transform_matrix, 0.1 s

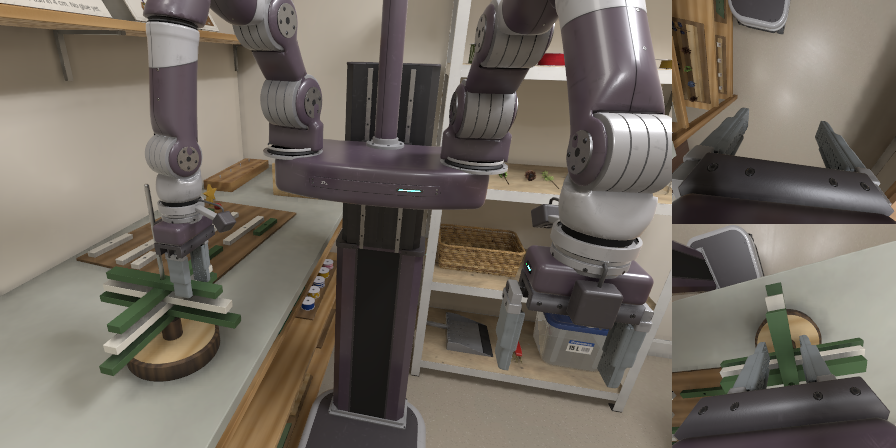R 348 -283 164, 0 1 -100, 100 -5 0, 44. L 499 246 239, 0 0 -100, 0 100 0, 94. Base. Camera 867 81 531, -90 -19 -39, -22 98 2
right matrix: 0.049 0.999 0.005 0.348 0.999 -0.049 0.007 -0.283 0.007 0.004 -1.000 0.164; gripper: 0.044
left matrix: -1.000 0.000 -0.003 0.499 0.000 1.000 0.001 0.246 0.003 0.001 -1.000 0.239; gripper: 0.094
base: 0.000 0.000 0.000

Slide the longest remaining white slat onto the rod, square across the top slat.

right matrix: 0.057 0.998 0.004 0.332 0.998 -0.057 0.007 -0.267 0.007 0.003 -1.000 0.189
left matrix: -1.000 0.000 -0.001 0.499 0.000 1.000 0.001 0.246 0.001 0.001 -1.000 0.239
